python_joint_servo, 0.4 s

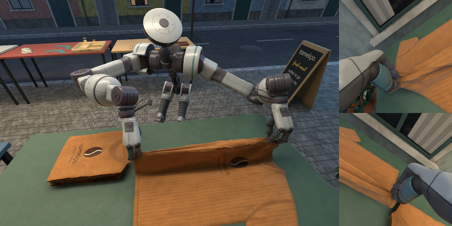R joints 127 23 -81 91 -115 72 -134, 846 94 135, 0 0 -100, 91 42 0, 0, tips 20 44 154, 30 62 155, 5 63 154. L joints 33 66 35 113 56 -95 27, 591 655 136, -1 0 -100, -91 -41 1, 1, tips 21 -41 153, 31 -61 154, 6 -63 154. Torso joints 271. Base. Camera 1234 371 690, -76 -25 -60, -30 95 -2
right.servo_j([2.218, 0.401, -1.418, 1.590, -2.005, 1.257, -2.347])
right.gripper.move(0.000)
right.move_thumb(0.020, 0.044, 0.154)
right.move_index(0.030, 0.062, 0.155)
right.move_middle(0.005, 0.063, 0.154)
left.servo_j([0.582, 1.151, 0.613, 1.978, 0.984, -1.662, 0.473])
left.gripper.move(0.001)
left.move_thumb(0.021, -0.041, 0.153)
left.move_index(0.031, -0.061, 0.154)
left.move_middle(0.006, -0.063, 0.154)
torso.move(0.271)
base.move(0.000, 0.000, 0.000)

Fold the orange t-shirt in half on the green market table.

right.servo_j([2.218, 0.399, -1.419, 1.586, -2.008, 1.255, -2.349])
right.move_thumb(0.026, 0.080, 0.139)
right.move_index(0.028, 0.039, 0.144)
right.move_middle(0.006, 0.053, 0.149)
left.servo_j([0.582, 1.150, 0.615, 1.979, 0.982, -1.660, 0.473])
left.gripper.move(0.000)
left.move_thumb(0.025, -0.076, 0.139)
left.move_index(0.028, -0.038, 0.144)
left.move_middle(0.007, -0.052, 0.149)
